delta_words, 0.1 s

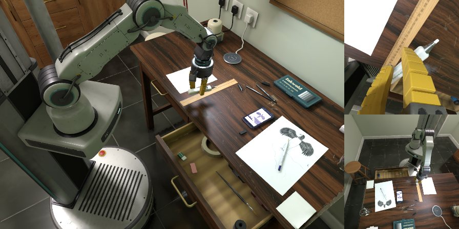R 119 717 741, -1 100 0, 97 0 -25, 33. Camera 891, 0 77 64, 100 0 0

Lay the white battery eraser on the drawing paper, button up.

R left 8 up 1 away 52 ccw 6 close 30
